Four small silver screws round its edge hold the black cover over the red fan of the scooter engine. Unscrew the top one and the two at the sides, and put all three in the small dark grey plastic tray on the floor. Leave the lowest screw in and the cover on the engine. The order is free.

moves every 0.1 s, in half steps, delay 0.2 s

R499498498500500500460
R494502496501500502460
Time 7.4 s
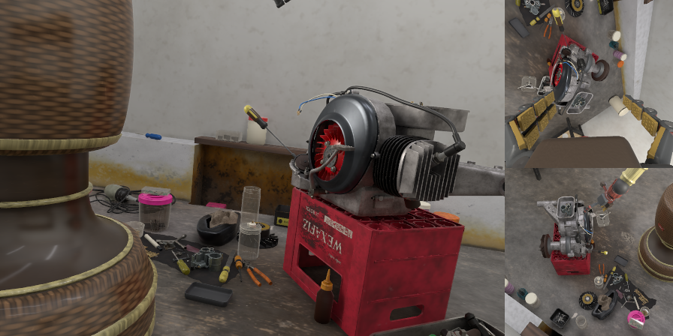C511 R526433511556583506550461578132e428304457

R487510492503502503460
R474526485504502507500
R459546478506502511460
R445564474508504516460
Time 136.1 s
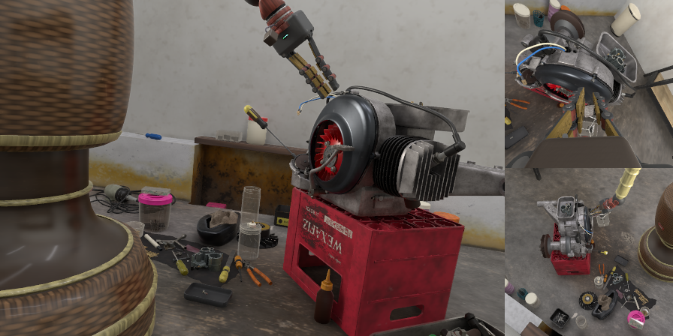C511 R546487473565576500557451434018e463338458

R508482506521524520500
R510490505521526520500
R516498505519526519500
R517504507516522518500
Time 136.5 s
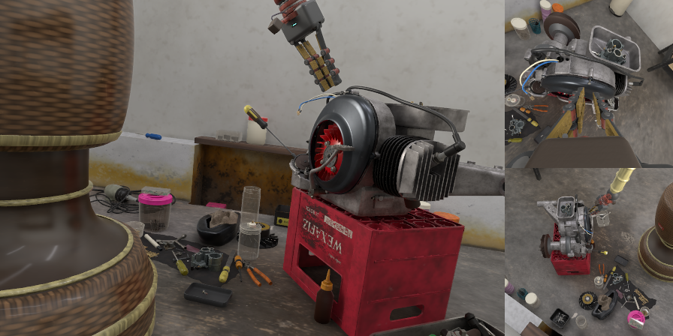C511 R548484475553585501549470418018e466332457

R515504506515518514500
R508500504511512509500
R501498502
hold
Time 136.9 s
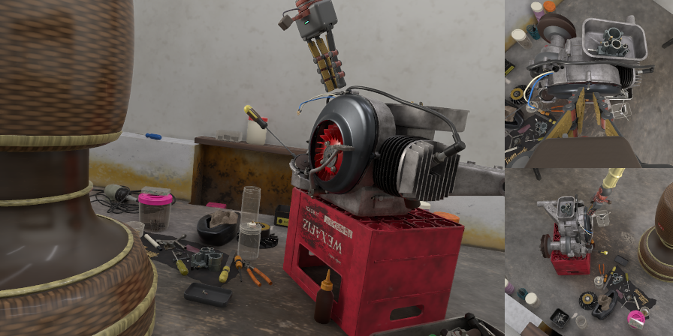C511 R552485476543590504538486408018e474330457

R497498499500500500500
hold
hold
hold
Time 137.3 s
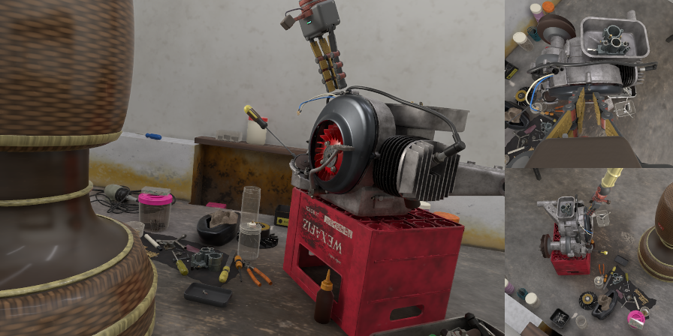C511 R552485476542591505537488408018e475330457

hold
hold
hold
R496496499
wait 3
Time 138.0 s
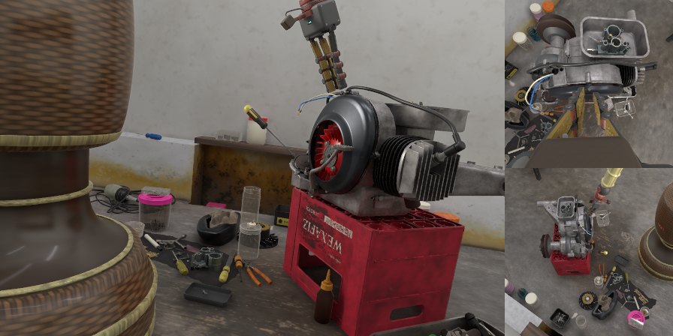C511 R552485476542591505537488408018e475330457

R502504499
R506508500
R509510501
R509508503
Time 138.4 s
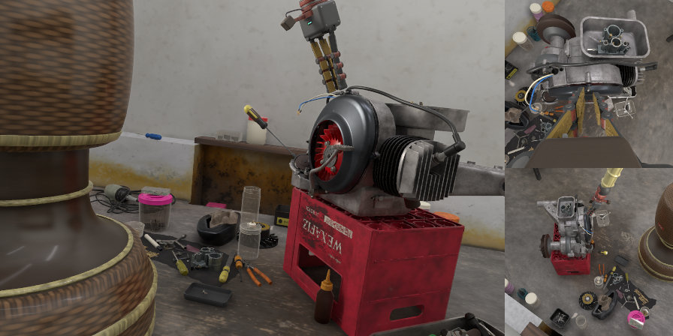C511 R553486477542591505537487408018e476331457

R507506502
R505504503
hold
R500498500
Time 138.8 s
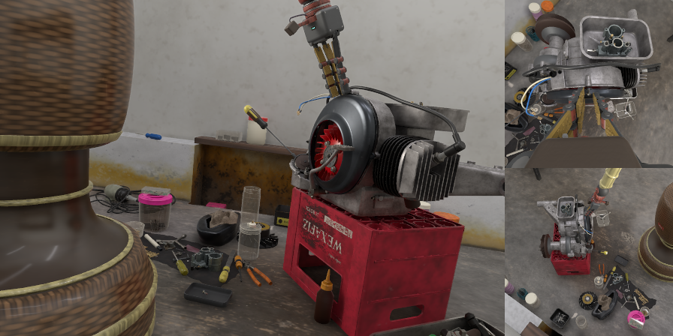C511 R555489477542591505537488408018e478333458

hold
hold
hold
R500498500
R500500500
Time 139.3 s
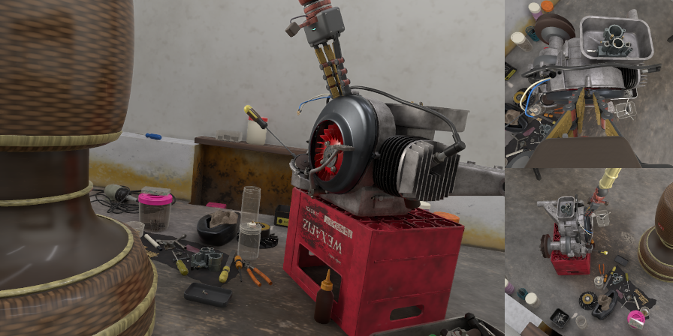C511 R555489477542591505537488408018e478333458

hold
hold
hold
R497500499500500500490
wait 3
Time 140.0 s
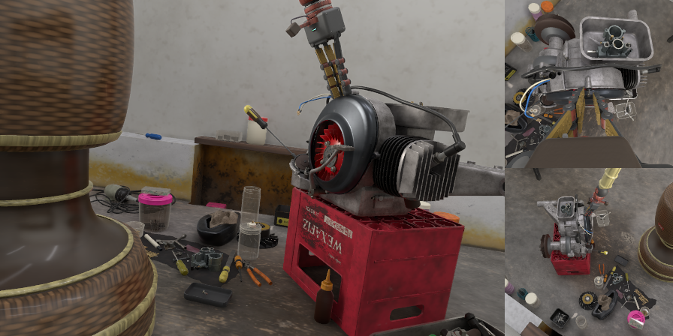C511 R556489477542590505537487408018e478334458

hold
hold
hold
hold
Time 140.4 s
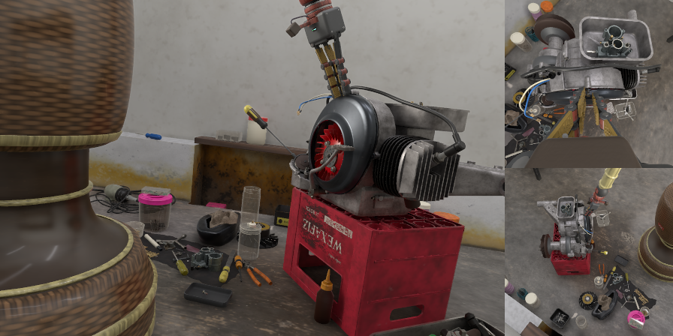C511 R555489477542590505537487408011e478334458

hold
hold
R495500497
R492500496
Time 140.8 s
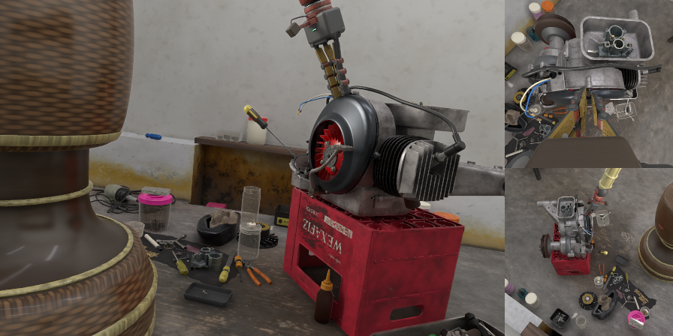C511 R555489478542591505537487408009e478334458

R487500494
R485502492
R480504490
R479504488
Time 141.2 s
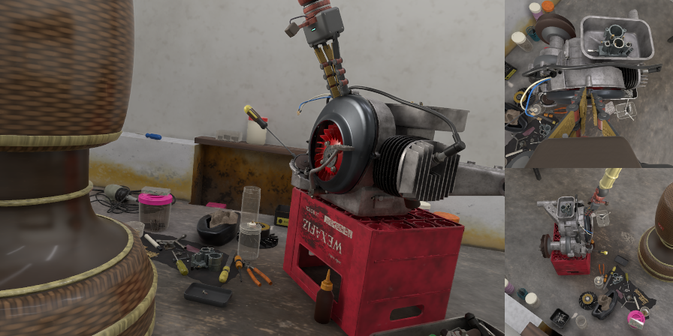C511 R555489477543590505537487408009e477334458

R487498494
hold
hold
hold
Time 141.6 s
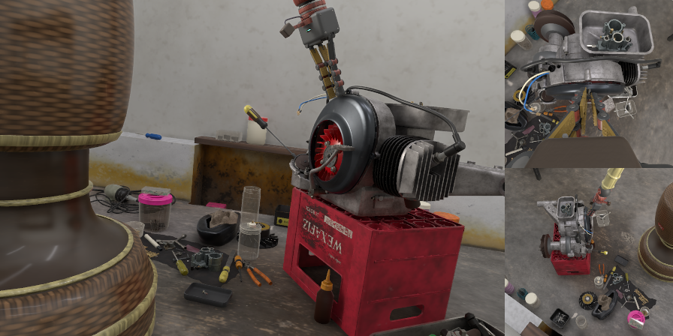C511 R552490476542590505537487408008e475334457

hold
R490496495501500497500
R480496492503500495500
R468498487504500492500
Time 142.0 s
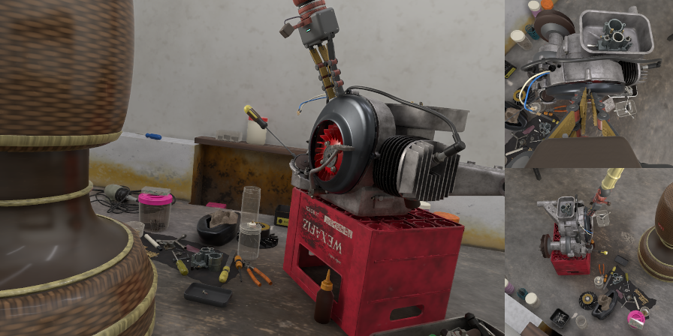C511 R552490476542590505537487408008e474335456

R459502484503498491500
R456506483503498491500
R454510481504498488500
R451518480504498488500
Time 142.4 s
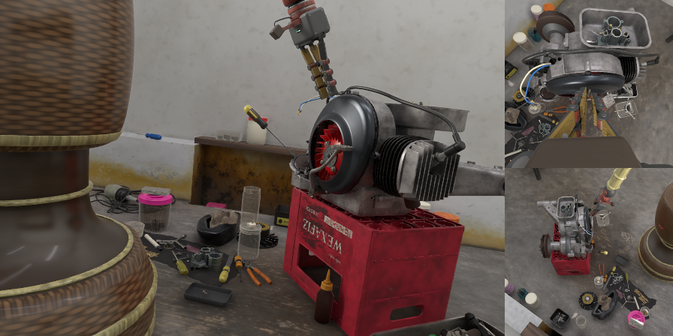C511 R545490473547588507537487408008e459340451

R448522477504500486500e429544475
R443528474505500484500
R429546471508496480500
R420558469508496480500
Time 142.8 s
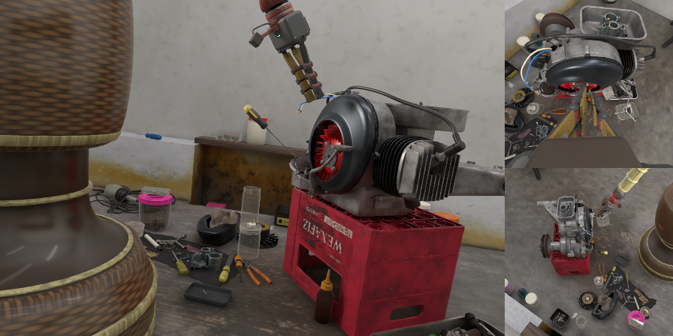C511 R535494468556582510536486408008e443349445

R418566468507498483500
R425572470
R431580476500498500500
R443586485498498507500
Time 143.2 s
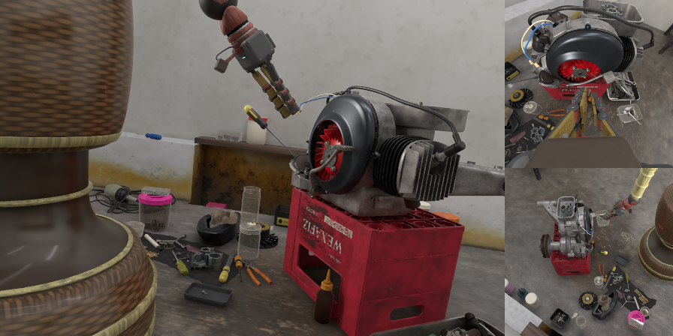C511 R519507462566574515536487408008e450356445

R451594497499500515500
R460598507498500520500
R465600514497498522500
R468602519497498524500e578570538
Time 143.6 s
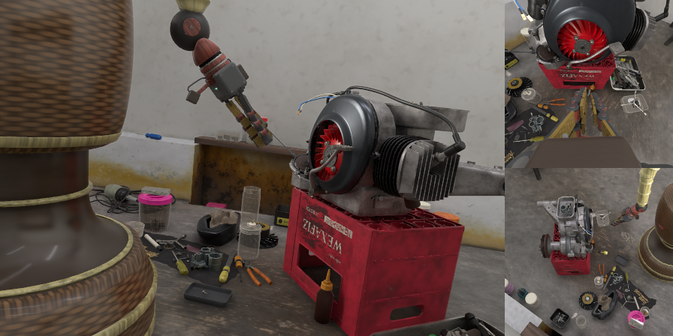C511 R509524460562577515537488408008e456367447

R469602521497498524500
R470612523495498525500
R464610520495498525500
R469598521497498522500
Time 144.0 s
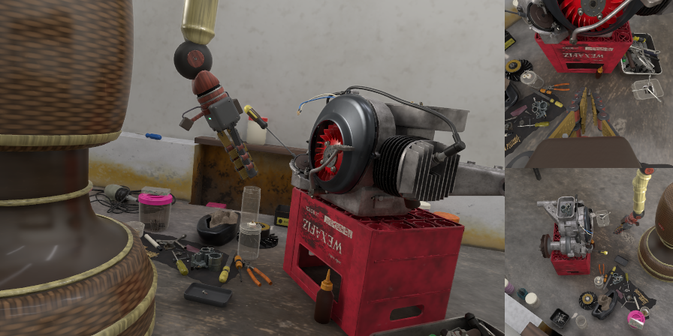C511 R501550464546588514540493409008e469387455

R468600519497498522500
R469600521495500523500
R469600521495500523500
R469600521495500523500
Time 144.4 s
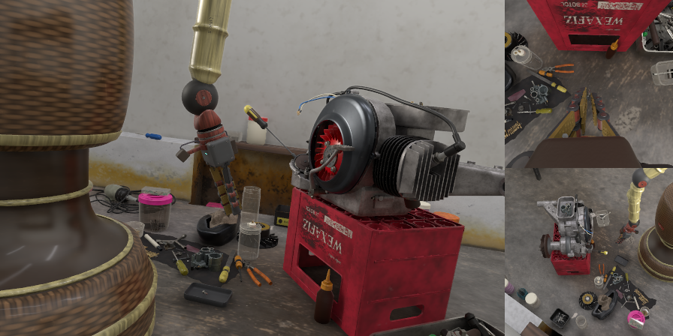C511 R495573468531595511542497409008e472405461

R470598518493500523500
R474596517494500519500
R478596516494500515500
R482588510497500511500
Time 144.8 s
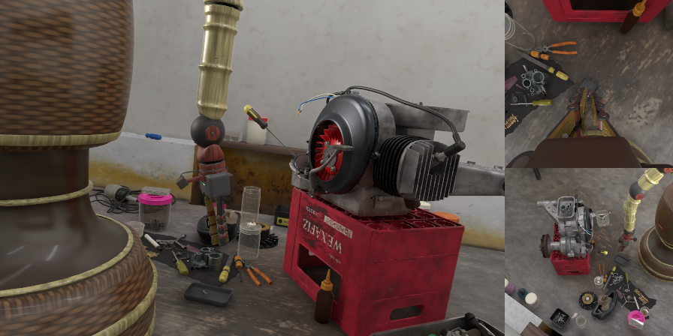C511 R489595473514599506542499409008e472425466

R492574507498500507500
R496556501
R499534503
R500516500
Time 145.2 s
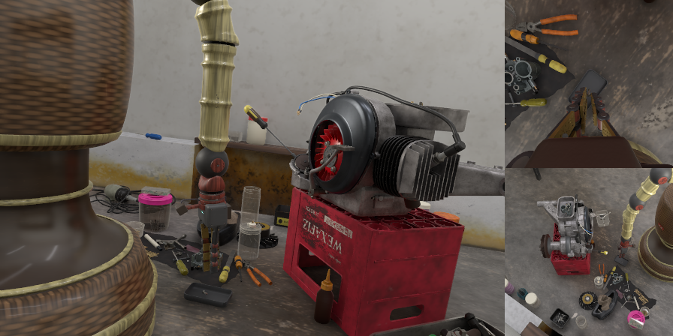C511 R486614475506600503542500409008e469442466

R500504500
hold
hold
hold
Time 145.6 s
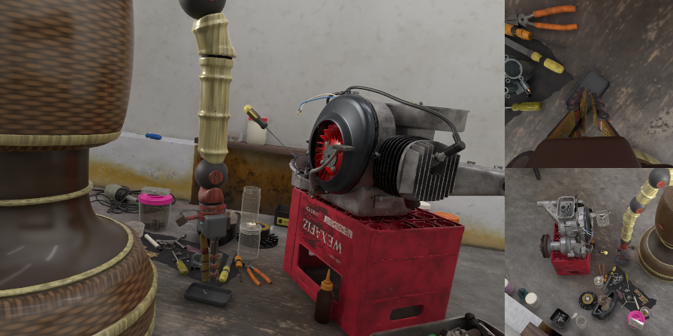C511 R485618475507600503542500409008e468445466

hold
hold
R503498501
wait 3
R497512499
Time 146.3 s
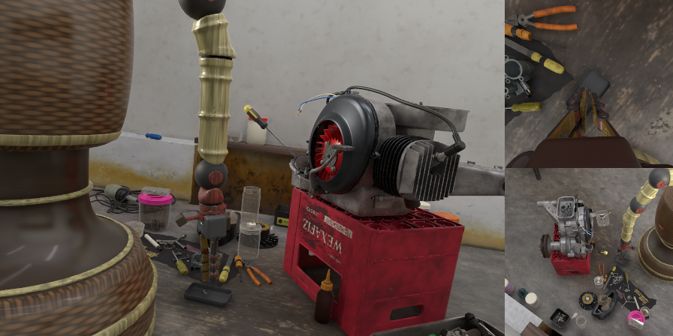C511 R486618475507600503542500409008e468445466

R494528500501500502500
R494532500
R498526501
R500518500
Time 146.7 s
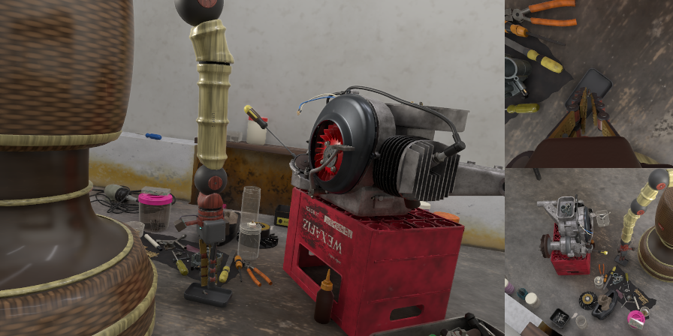C511 R485623475506600503542500409008e466451466

R499510498
R499504498
Re537498517
Re540494520
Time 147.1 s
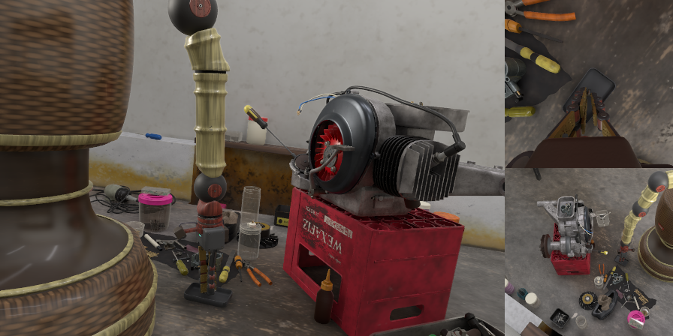C511 R485627475506600503542500409008e464455464

Re542494520
R500496500e492504496
hold
R500496500502500499512
hold
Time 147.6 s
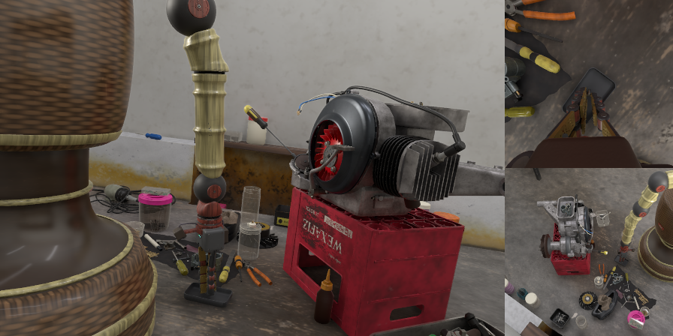C511 R485626475506600503542500409008e463455464

hold
R500496500500500500500
hold
hold
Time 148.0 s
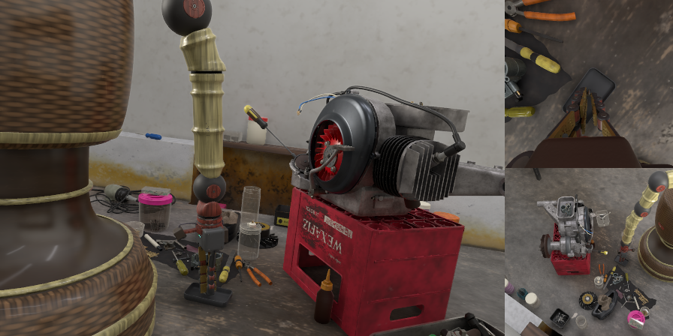C511 R485626475506600503542500409009e461455463

hold
hold
R499496498
R499488498
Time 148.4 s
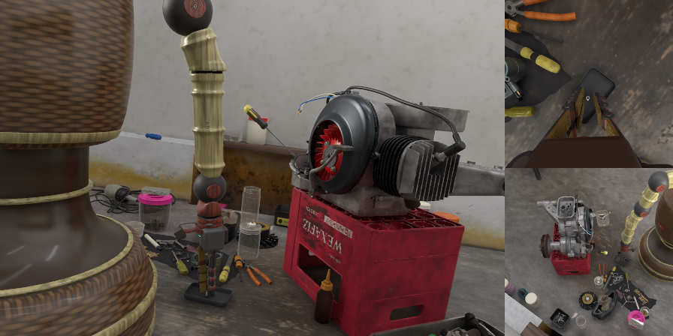C511 R485626475506600503542500409021e462455463

R500476500
R502456499
R502440499499498498500
R504426501501494497500
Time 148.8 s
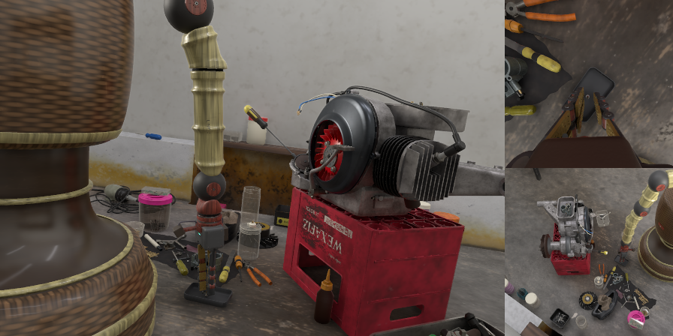C511 R485623475506600503542500409021e463450464

R504418501503490495500
R511418501503482489500
R513424502501476485500
R518428503501472483500
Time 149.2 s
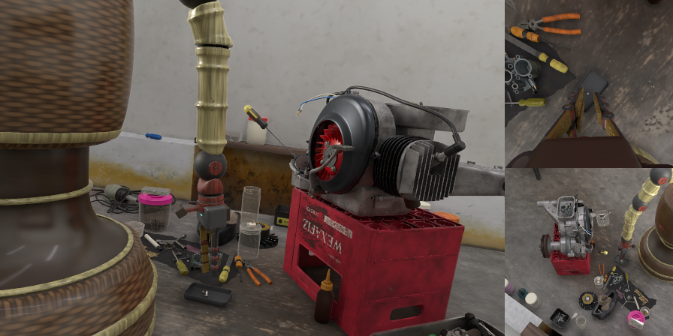C511 R486608475510599505547500412021e466433465

R520428504500470481540
R522430503498468480540
R520432504497468478540
R520432504494468477540
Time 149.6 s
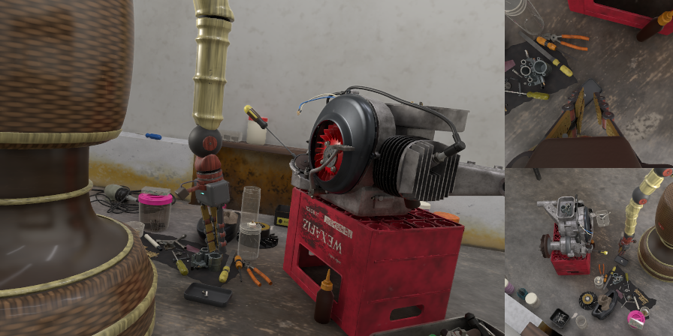C511 R489594476520598508562494421021e466422465

R520432504494470477540
R522434503493470477540
R520436502490470476540
R520438504489470474540
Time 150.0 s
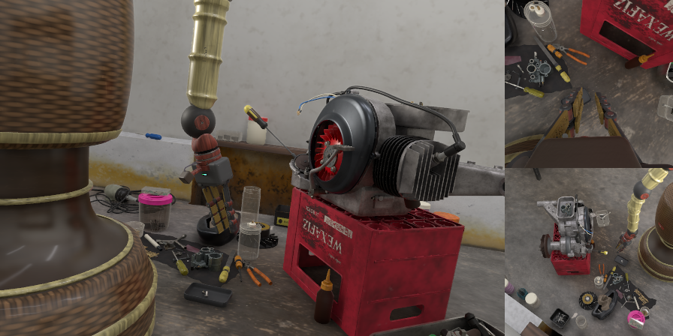C511 R494578477535593512577479440034e465408466

R520440504489472474540
R522442503487472475540
R520442504486474475540
R520444504484474476536
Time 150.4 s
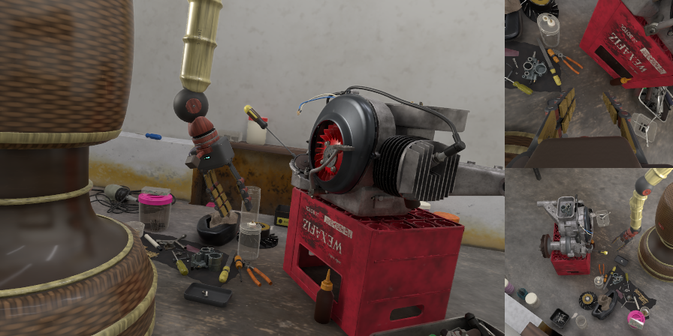C511 R498566477548587514583461460069e463400467

R520446504484474476500
R520448504483476474500
R520450504481478475500
R518452503479478475500
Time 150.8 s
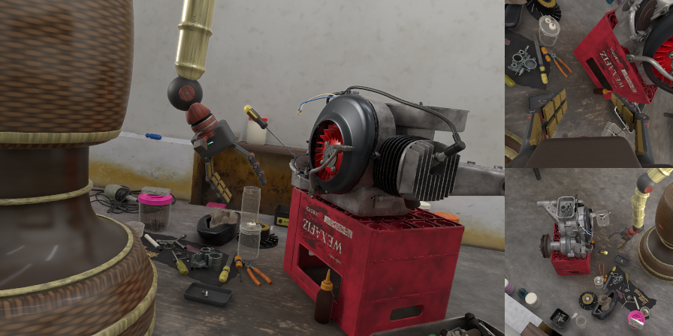C511 R503555478559579515580443481105e461395468

R520454504479478475500
R518458503479480475500
R518458505477480474500
R518458505477482474500
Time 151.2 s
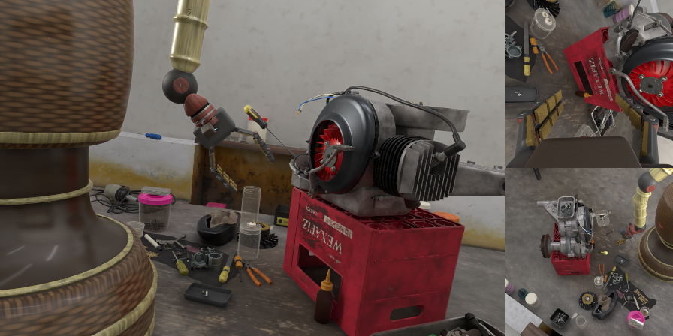C511 R506546479569571514572430501110e460392469

R518460503475484476500
R517462501475484476500
R518464503475484476500
R513466502474486477500
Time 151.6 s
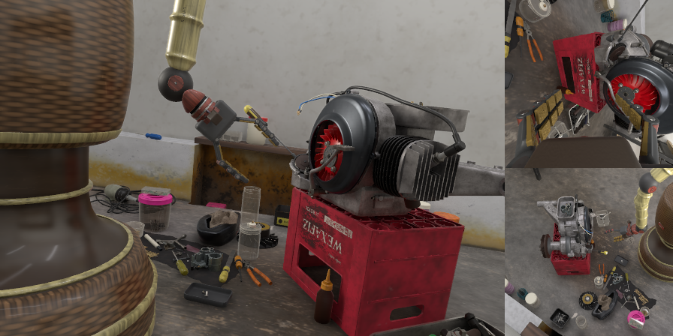C511 R511537480580559513555420526110e458392472

R513466502473486475500
R511468501473488475500
R510470499474490477500
R513470500472490478500
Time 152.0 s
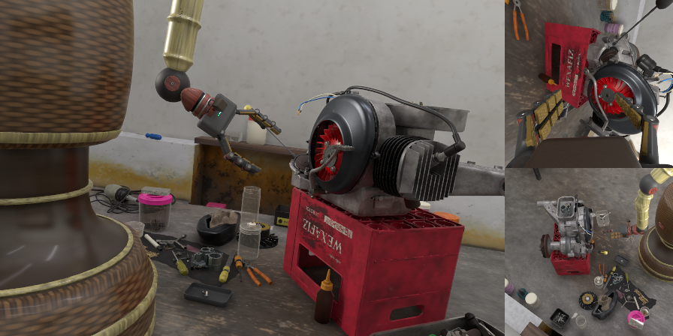C511 R514530480587547512536420548110e456393474

R515470501472490478500
R516472503472490478500
R518474503470492478500
R523474505472494478500e536524532
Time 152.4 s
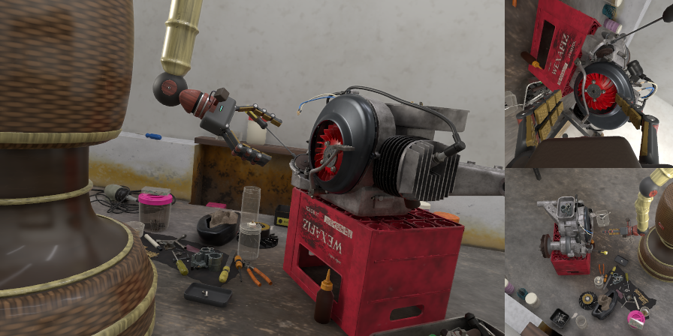C511 R517524480593535511519428567110e456396475

R531476511475496481500
R543482515479496486500
R550482517486498488500
R533490510
